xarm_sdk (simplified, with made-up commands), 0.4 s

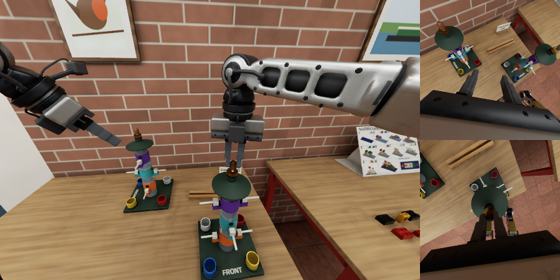R 426 101 374, -1 0 -100, 23 -97 0, 17. L 319 397 435, 56 -14 -82, -25 -97 0, 50. Base. Camera 124 36 581, 83 36 -43, 40 -92 0
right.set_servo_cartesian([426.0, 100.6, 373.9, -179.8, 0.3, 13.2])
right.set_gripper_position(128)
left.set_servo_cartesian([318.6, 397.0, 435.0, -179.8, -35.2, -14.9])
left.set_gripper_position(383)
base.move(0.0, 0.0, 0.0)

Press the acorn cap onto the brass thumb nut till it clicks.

right.set_servo_cartesian([425.9, 100.6, 356.6, -180.0, 0.5, 13.3])
right.set_gripper_position(0)
left.set_servo_cartesian([318.9, 396.8, 434.9, -179.8, -35.2, -14.9])
base.move(-0.1, 0.0, 0.0)
